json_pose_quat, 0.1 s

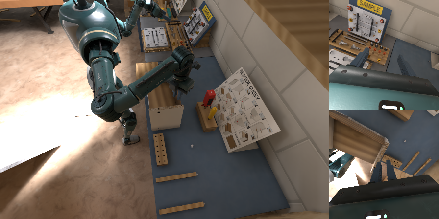R 313 -492 1163, -1 0 -100, 48 -88 0, 14. L 516 191 1154, 82 0 -58, 0 -100 -1, 80. Base. Camera 111 -866 1712, 19 50 -85, 94 -34 1
{"right": {"position": [0.313, -0.492, 1.163], "rotation": [0.001, -0.969, -0.248, 0.004], "gripper": 0.014}, "left": {"position": [0.516, 0.191, 1.154], "rotation": [0.004, -0.888, 0.004, -0.459], "gripper": 0.080}, "base": [0.000, 0.000, 0.000]}

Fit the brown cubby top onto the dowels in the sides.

{"right": {"rotation": [0.000, -0.969, -0.248, 0.003]}, "base": [-0.015, -0.005, 0.002]}
